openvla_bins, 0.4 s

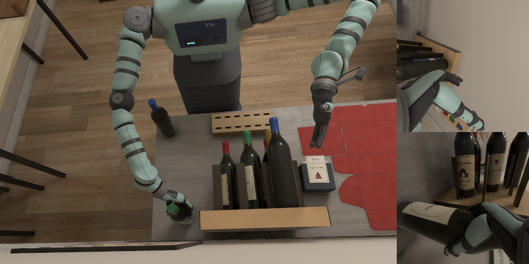R -71 305 941, 9 90 42, 99 -5 -11, 68, tips 13 -2 104, 18 79 105, 3 77 105. L 291 -11 600, -51 48 -72, -11 -86 -50, 81, tips 12 11 103, 18 -89 104, 3 -89 106. Base. Camera 1140, -12 -39 -91

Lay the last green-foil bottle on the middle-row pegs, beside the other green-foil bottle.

132 102 109 129 127 126 165 128 131 127 127 125 128 128 126 128 128 129 128 128 128 128 255 128 128 128 128 128 128 128 128 128 128 128 128
